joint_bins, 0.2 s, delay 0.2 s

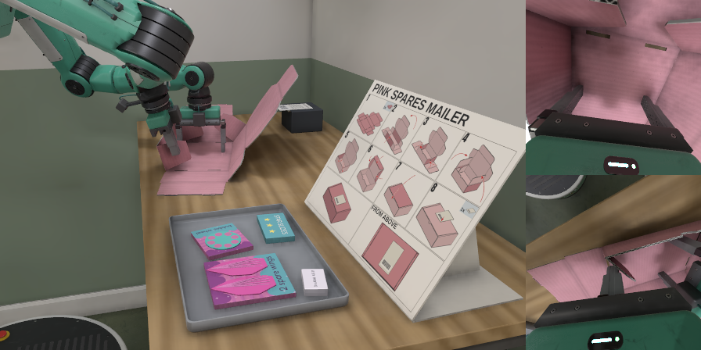R joints 63 12 -106 99 42 -70 116, 462 69 59, 27 13 -95, 24 95 19, 0. L joints 23 22 -36 89 30 -95 -71, 548 201 15, 0 0 -100, 97 -23 0, 110. Torso joints 787. Base. Camera 387 -1108 436, 24 90 -36, 97 -25 0

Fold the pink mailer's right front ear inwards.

125 123 128 125 128 127 130 1 128 128 128 128 128 127 128 255 127 128 128 128
